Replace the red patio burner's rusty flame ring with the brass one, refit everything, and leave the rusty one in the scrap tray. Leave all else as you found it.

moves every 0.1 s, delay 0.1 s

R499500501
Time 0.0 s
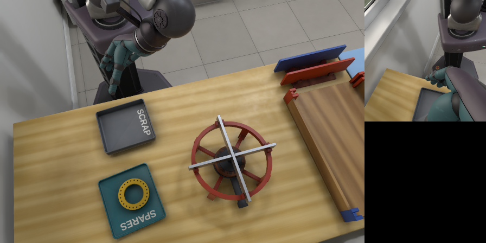C565 R459634340448568448465539585096t515488623i521606624m504606625r487607622l472604602e446565408

R499498501
R499494501e500494500
R499487501e500488500
R499481500e500481500
R499476500e500477500
R499470501e500474501
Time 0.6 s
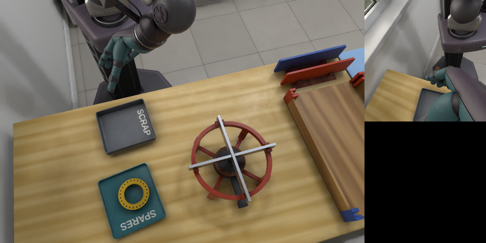C565 R460629340448568448465539585096t515488623i521606624m504606625r487607622l472604602e446559408

R498468501e499473502
R498470501e499473501
R498472501e500474501
R499474501e500475500
R499476501e500475500
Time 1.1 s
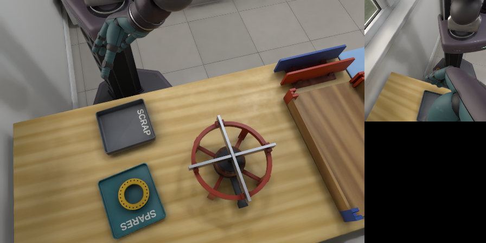C565 R459617340448568448465539585096t515488623i521606624m504606625r487607622l472604602e445547409

R499475501e500475499
R499474500e500474500
R499473500e500474500
R499473501e500474500
R499474501e500474500
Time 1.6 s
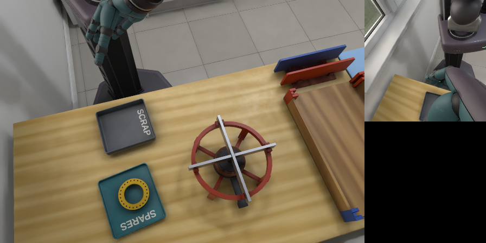C565 R460605340448568448465539585096t515488623i521606624m504606625r487607622l472604602e446536409

R499474501e500474500
R499475501e500474500
R499475501e500474500
R498475501e500474500
R498474501e500474500
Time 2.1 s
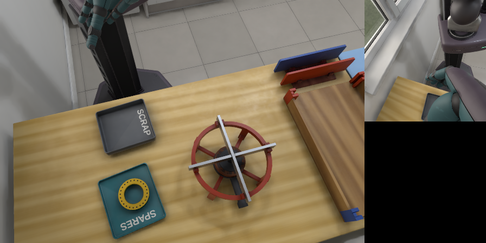C565 R460594340448568448465539585096t515488623i521606624m504606625r487607622l472604602e446525409

R498475501e500474500
R499478500e500475499
R499483500e501478498
R499490501e500486498
R499495501
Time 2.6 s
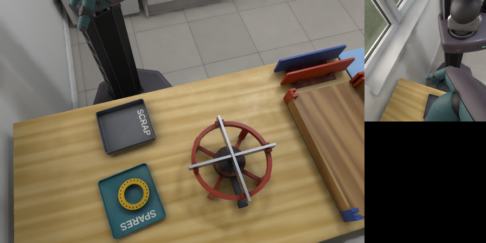C565 R460585340448568448465539585096t515488623i521606624m504606625r487607622l472604602e446515408

hold
hold
hold
Rr500498500
Ri501500500m501500500r500475500l501490505
Ri502500500m502500500r501445484l504460505
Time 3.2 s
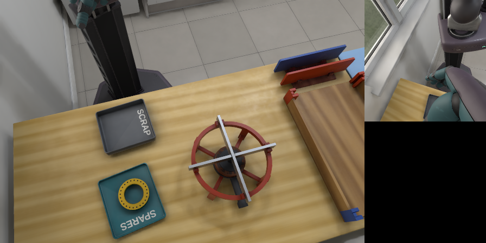C565 R460584340448568448465539585096t515488623i521606624m504606625r487598622l472602604e446515408

Ri502500500r502442458l507438483
Rr502465448l506450456
Rr501489468l503479457
Rl500499478
Rr501500498l500501494
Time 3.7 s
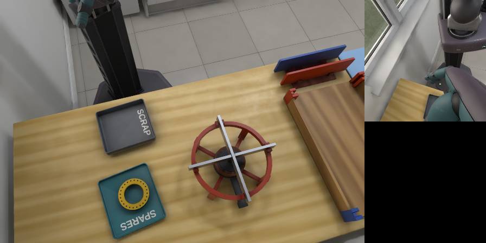C565 R460584340448568448465539585096t515488623i523606624m506606625r490540571l479539564e446515408

Rr501500498
R500502500499500499500r500500498l501500498
R505506499498501496500r500500497l500500497
R512513498497503492500l500500498
R520520497495506488500
R528527495494508484500e506502494
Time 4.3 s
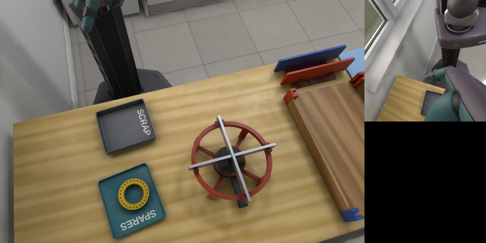C565 R464588340452570447471544585096t515488623i523606624m506606625r490540567l479539560e446515407

R537533494492511480500e508503493
R546537494491515476500e509504492
R555539494490520472500e509505490
R563539493491524469500e511505489
R569536492491529466500e512505488
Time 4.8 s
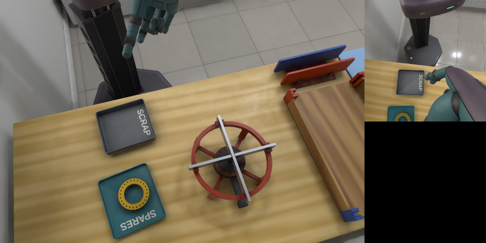C565 R482603337464577447505558581096t515488623i523606624m506606625r490540567l479539560e449516403

R575533490492534464500e514506488
R578527488494540463500e515507488
R578521484496544462500e517509488
R576515479498548462500e517509488
R571510473500550463500e518510488
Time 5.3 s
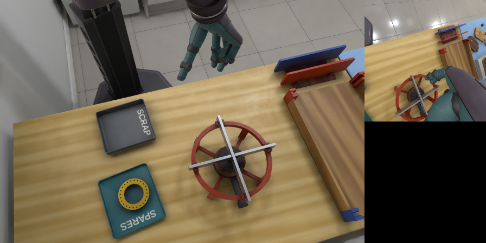C565 R520617331481588457579539547096t515488623i523606624m506606625r490540567l479539560e458520397

R563505468502552463500e519510489
R553502463503553464500e520510490
R542499460504552466500e519510492
R530498459504551468500e519511492
R520498459503549470500e518511493
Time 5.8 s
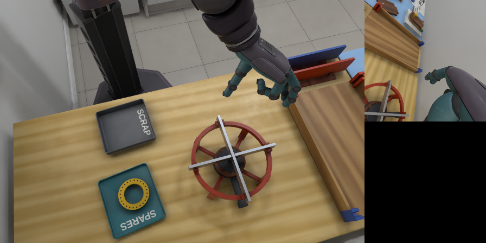C565 R544619316501595470596491473096t515488623i523606624m506606625r490540567l479539560e467525393

R510498461503546472500
R502498464502542474500
R496498468501538477500e515509496
R492499473500533481500e513508496
R489500479500527485500e511507497
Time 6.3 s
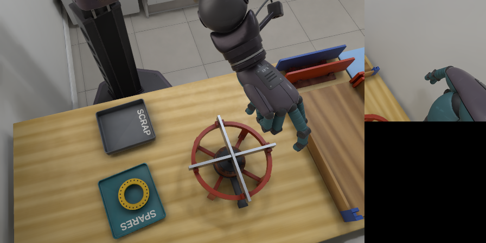C565 R547619301517593468553464423096t515488623i523606624m506606625r490540567l479539560e474529391

R490500484500521489500e510506498
R491500489500515492500e508504499
R494499494499509495500
R496500498
R498500500500502499500
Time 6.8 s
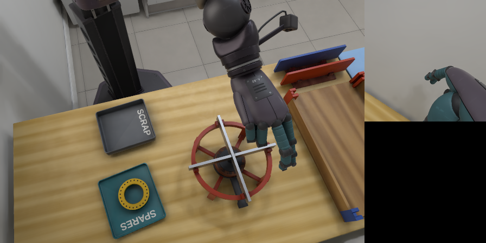C565 R544619296521591464530458414096t515488623i523606624m506606625r490540567l479539560e476530391

hold
R499499500500500500500
hold
R498500501500501500500t500506501i500490501m500493500
R497504504500504498500t500512501i500485501m500488500
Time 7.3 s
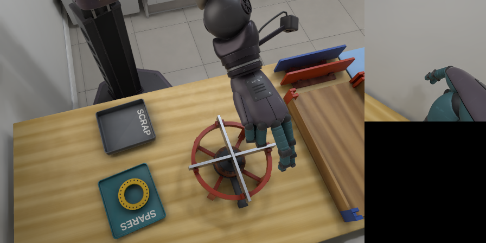C565 R544619295521591464529459414096t515489624i523602625m506604625r490540567l479539560e476530391

R497509507501509496500t500513501i500487500m500488500
R495514509501514494500t500512500i501489500m500488500
R495517510501518492500t500512500i501488500m500488500
R494519511501519492500t500513500i500488500m500488500
R494520510502520492500t500512500i500488500m500488500
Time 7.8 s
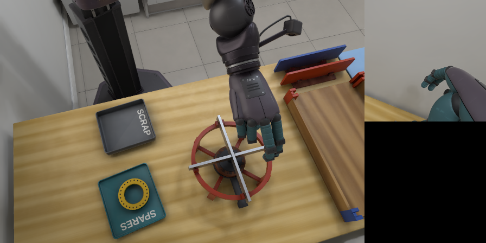C565 R542625299521589461508458409056t515510624i524580625m506584625r490540567l479539560e480532392

R495521510502520492500t500511500i500488500m500488500
R495521509502520492500t500510500i500495500m500488500
R495521509502520492500t500509500i500495500m501495500
R495520509502520492500t500503500m501495500
R495521509502520492500i500499500m500499500
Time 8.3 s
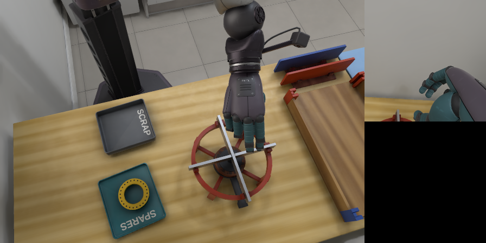C565 R541634303520588457475462411029t515525625i524568626m507569625r490540567l479539560e487537391

R496521509503520492500t500505499i499497499m500495499r500501499l500501499
R495521508503520492500t500501500i500499500m500499500
R495521508503520492500t500506499i500497500m500497499r500500499l500500499
R496521507503520492500t500499500i500501500m500501500l500500501
R496521507503520492500i500501500l500500501
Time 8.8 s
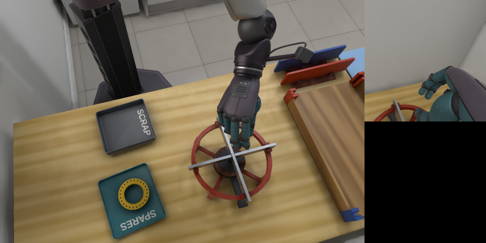C565 R539644306517588455445471422022t515528624i524566625m506566625r490540566l479539559e493544388

R496521507503520492500r500500501
R496521507502520492500
R497521507502520491500
R496522507503520491500
R496522506503520491500
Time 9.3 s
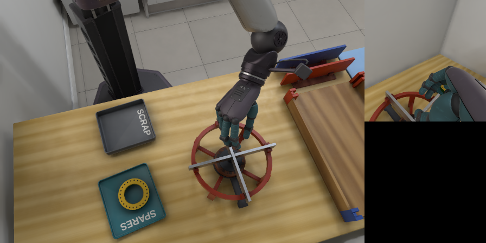C565 R538653309515587454421482442026t515526624i524567625m507567625r490540566l478539560e498553384

R496521506503520492500
R496521506503520492500
R496520505503519492500
R496518504503516493500
R497513503502512495500
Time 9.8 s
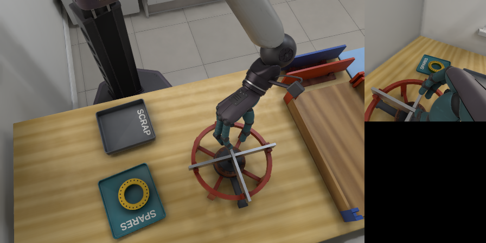C565 R537663311512588454406495467026t515526624i524567625m507567625r490540566l478539560e500561380

R498507502501507497500
hold
hold
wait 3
R498498500
R497498500
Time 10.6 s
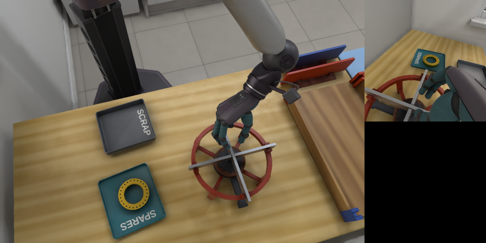C565 R537665312511588454404498473026t515526624i524567625m507567625r490540566l478539560e500563379

hold
hold
hold
R499501501
R499509501
R499519500500500499500
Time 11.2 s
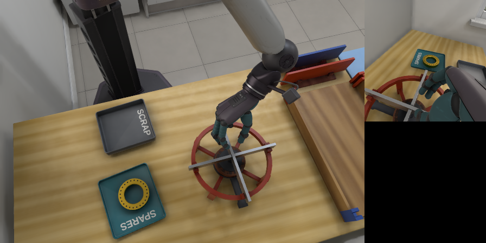C565 R537665312511588454404498473026t515526624i524567625m507567625r490540566l478539560e500563379

R499526500
R499527500t500504500i500495500m500496500
R499524500
R499519500t500504500m500496500
R498511500t500501500i500499500m500499500
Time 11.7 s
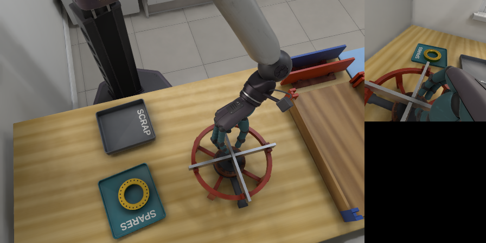C565 R537676312512588454404498473019t515529624i524563625m507564625r490540566l478539560e503571377

Rt501508498i499496499m500496499r500500498l501500498
Rt500502500i500498500m500499500r500500499l501500499
R498500501501500500500t500508498i500496499m500496499r500500498l500500498
Rt499500501i501497500m500496500r500500501l500500501
R499500500t500501501i500497501m500496501
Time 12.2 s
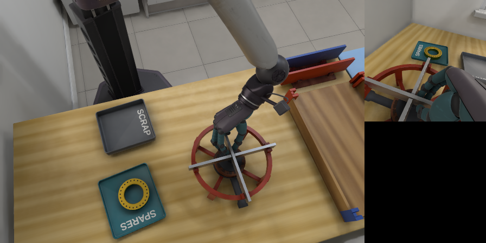C565 R537678312512588454404498473008t515536623i524559625m507559624r490540565l479539558e503572377

Rt500500501i500497501m500497501
Rt500503500i500495500m500496500
Rt500504500i500497500m500499500
Rt500502499i499497499m500498499
Rt501511496i498493497m499494497r500500498l500500498
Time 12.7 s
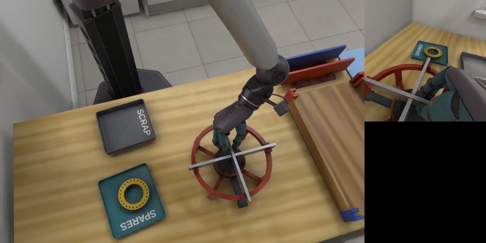C565 R537678311511588455404498473005t515536624i524556626m507556625r490540566l479539560e503572377

Rt502519492i497489495m499490495r500500497
Rt502521492i497488495m499489495l501500497
R499499501499500499500r500500497
R499497502493500498500r500500497l501500498
R498495503487500496500r500500497l500500498e511495516
R498487502488500497500r500500497l500500498
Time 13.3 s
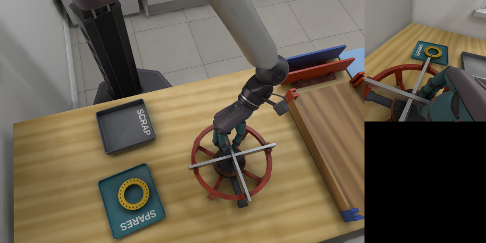C565 R537678312512586451404498473002t515538624i523555626m506555625r491540561l479540556e504572379

R499479502493500498500
R499475500r499501497l500501498
R499476500
R498483500
Rt503521491r500501499l500501498
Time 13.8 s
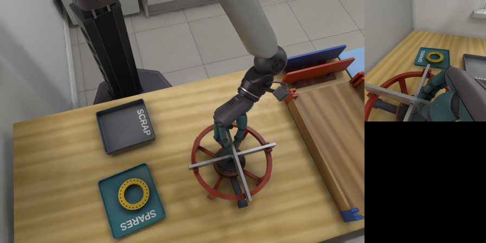C565 R537670312515582444404498473002t515537624i523555625m506554625r490541558l479541553e504565382

R498496501
hold
Rm499491495r500501499
R498498500499500499500
R498499501497499499500
R497500501494498499500
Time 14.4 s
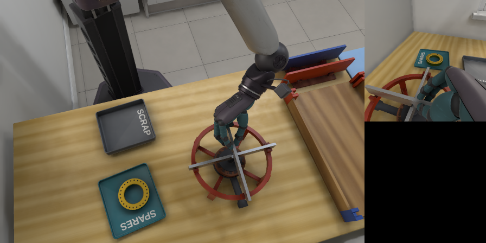C565 R537669312515581443404499473002t515537624i523555625m506554625r490542556l478542551e504565382

R497500502492498499500
R497500502492498499500
R497502502493499499500
R498505501495499499500
R498507501
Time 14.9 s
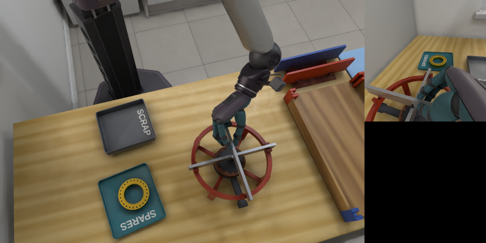C565 R536670312518575436405497470002t515537624i523555625m506554625r490542556l478542551e506566385

R498509500
R498509500
R498509500
R499506501
hold
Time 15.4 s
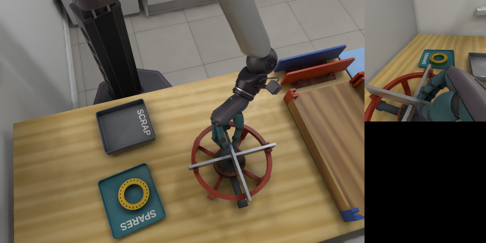C565 R536674312518574435405497470002t515537624i523555625m506554625r490542556l478542551e508569385

hold
hold
R498501500t502522490r499501500
R498505500501500500500t502518493i499491496m500493496r500501500
R499504499506500502500t501506498i500497499m500497499
R499501499512500503500t500499500i500501500m500501500r500499500
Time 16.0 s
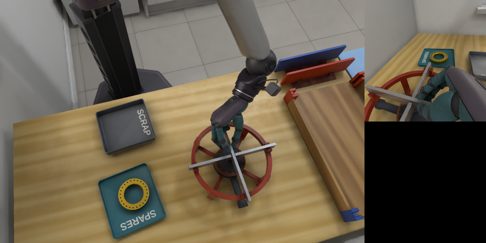C565 R536676312517576437405497470003t515537624i523555625m506555625r490543556l478542551e508571384

R500499498514501504500t500497500i500503500m499503500
R500500498513502503500t500496500i500505500m500505500
R500502498511502502500t501495500i500507500m500506500r500499504l500499504
R500503499510502501500t501497500i500505500l500499503
Rt500499500r500499507l501498506
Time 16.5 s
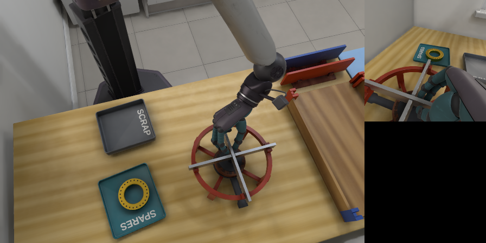C565 R537677311512587452404498472016t515531624i523562625m506561625r490541559l478541554e503571378

R499500500504501500500i501500500l500500503
Rr500500504l500500503
R499499500t500504500i500495500m500495500r500500503l500499503
Ri500495500
R499500501t500504500i500495500m500495500
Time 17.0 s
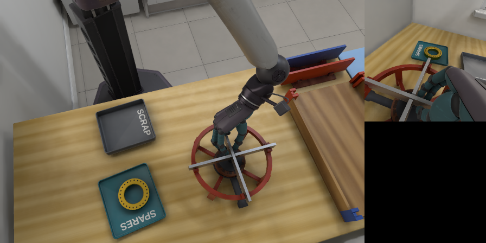C565 R537677311512588455404499473010t515534624i524559626m506558625r490540566l478539559e503572377

Rt500503500i500495500m500495500
Rt500503500i500495500m500495500
R499500500t500504500i500499499m500500499
R499500500t500504498i499496498m500497498
Rt501514495i498492497m500492496r500500497l501501498
Rt503521491i497487495m499488494
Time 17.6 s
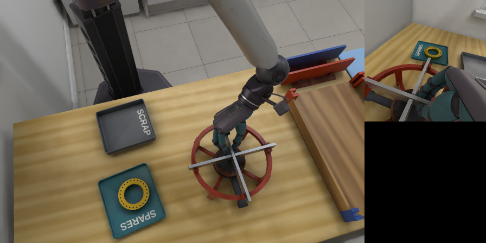C565 R537678311512588455404499473004t515537624i524556625m506556625r490540566l478539560e503572377

Rt503523491i497487495m499487494r500500497l501501497
Rt503523490r500500497
Rr500500497l500500498
R499500501498500500500r500500497l500500498
R499498502493500498500r500500497l500500498
R498495503487499496500
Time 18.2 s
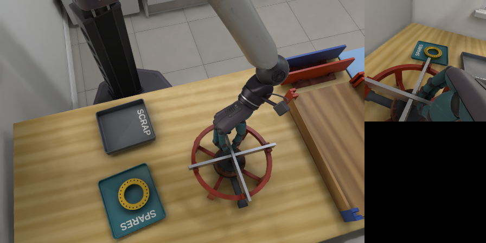C565 R537678311512588454404498473002t515538624i524555625m507555625r490540561l479540555e503572377

R498488502488499496500r500501497l500501498e508490515
R499480501493500498500e503486512
R499475500
R499476501r499501499l500501498
R498483500
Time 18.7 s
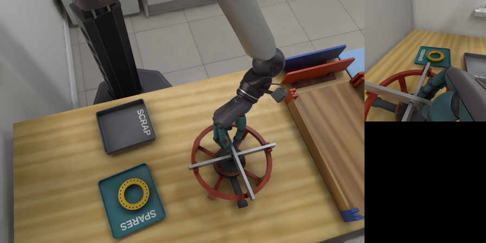C565 R537672312515581444404498472002t515538624i523555626m507554625r490541557l478541552e504566382

R498490500
Rr500502499
hold
hold
R500490509499496500500
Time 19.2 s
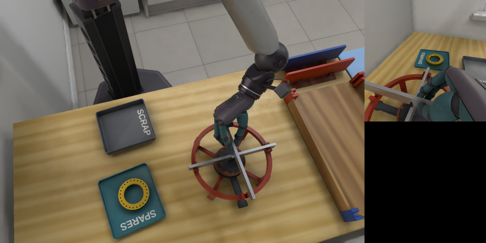C565 R537669312515582444404498473002t515538624i523555626m507554625r490543556l478542551e504565382

R502482519499492500500
R505478533500486501500
R507482543500482501500
R508487548500479502500
R509492550500478502500
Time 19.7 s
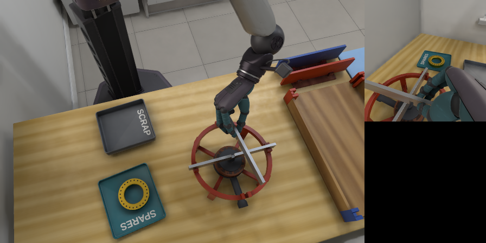C565 R539662323523582447410497456002t515538624i523555626m507554625r490543556l478542551e502553391

R509496549500478502500
R509501549500478501500
R509511548500478501500
R509523547500479501500
R508537541500481501500
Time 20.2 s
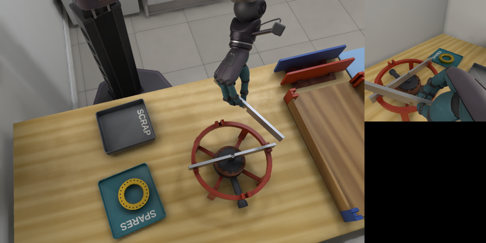C565 R544664345537582457430495429002t515538624i523555626m507554625r490543556l478542551e504547401

R506548533500485501500
R503557523500489501500e531543508
R502560516500493501500
R500556509500496500500
R499548505
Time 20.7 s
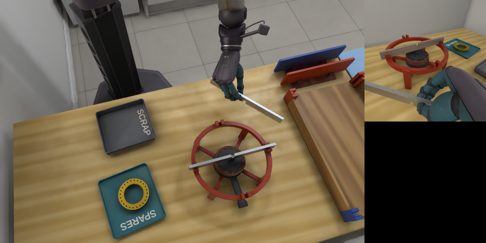C565 R547684357543583465444494417002t515538624i523555626m507554625r490543556l478542551e514561404

R498534502
R498521501
R498510501
hold
hold
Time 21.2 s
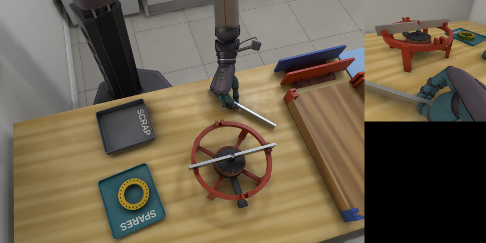C565 R547700358543583465446494416002t515538624i523555626m507554625r490543556l478542551e519575404

hold
hold
R500498499504500506500t502517493i498491496m499491495
R501496498508501511500t501506498i499497499m499497499
R501486498507501510500t500499500i500501500m500501500
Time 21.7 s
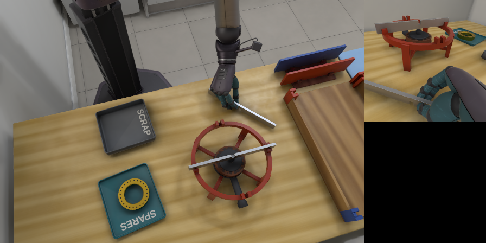C565 R548700358538587469446494416003t515537624i523555625m507555625r490543556l478542551e518573402

R499474498504500506500t500497500i500503500m500503500
R497460495501497502500t500496500i500505500m500505500
R494451489501494500500t500489500i500512500m500513500r500498504l500498504
R491450476501489499500t500492500i500510500m500510500r500499503l500499503
R488454465501485499500i500506500r500498506l501498506
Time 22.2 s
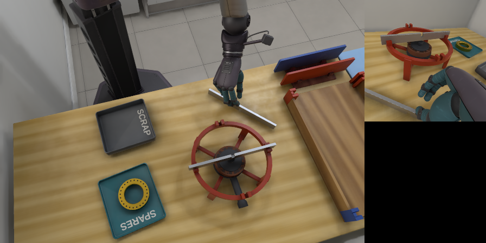C565 R547684354536590474451495413024t515527624i523566626m507567625r490542559l478540553e510558399

R486462457500482499500r500499504
R485468455501480499500r500500504l500500503
R485474454501479499500t500500501r500500502l500500502
R484478453501479498500r500500502
R484482454501479498500r500500502
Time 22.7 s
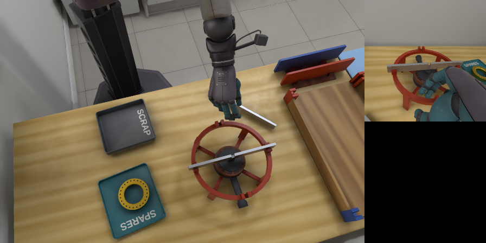C565 R542670335543589487479496402026t515526625i523568626m507568625r490541564l478539558e496545390

R484484454501479499500r500500502l501500501
R485486453500479499500r500499501
R485488453500478499500
R485491453501479498500
R486494455501480498500
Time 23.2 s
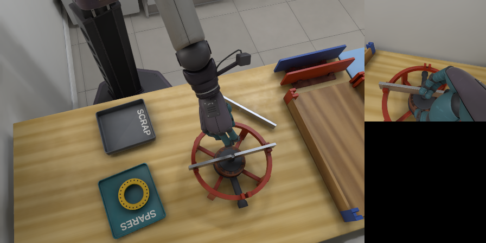C565 R536665315545589503511498401026t515526625i523568626m507568625r490540566l479539559e472545370

R488501462500483498500
R491507472500488498500
R495507485500493499500
R498504494500497499500
hold
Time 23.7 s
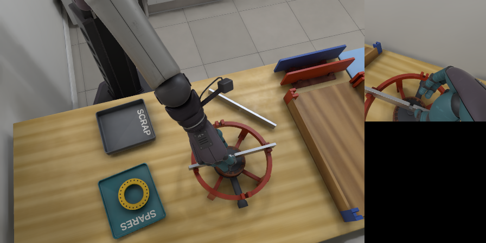C565 R532666304545588511527498404026t515526625i523568626m507568625r490540566l479539559e455554358

hold
hold
R500499501
hold
R501499502
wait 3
